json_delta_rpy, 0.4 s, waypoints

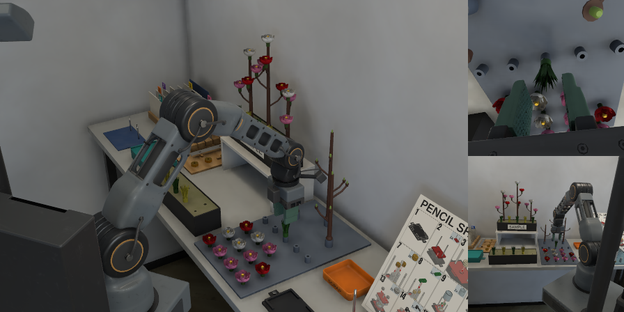R 495 -230 898, 0 0 -100, -60 -80 0, 36. Camera -777 -683 1816, 79 37 -48, 41 -91 -3

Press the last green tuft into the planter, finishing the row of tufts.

{"arm": {"position": {"x": 1.4, "y": -0.1, "z": -25.6}, "rotation": {"roll": 0.1, "pitch": -0.1, "yaw": 2.0}}}
